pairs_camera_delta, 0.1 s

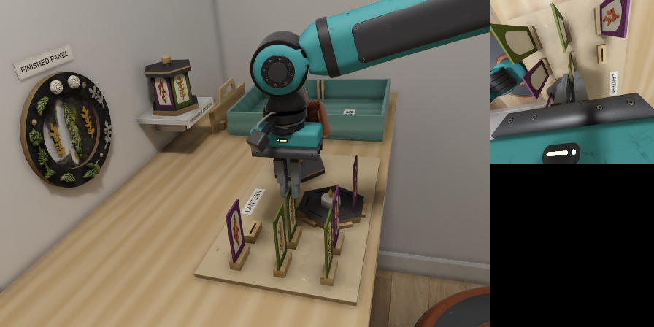R 79 46 734, 11 88 46, -93 -6 35, 9. Camera 512, -11 -88 -46

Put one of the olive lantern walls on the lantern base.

position x=-1 y=+0 z=+0 rotation rx=+0.0 ry=-0.1 rz=+0.0 grip=-9
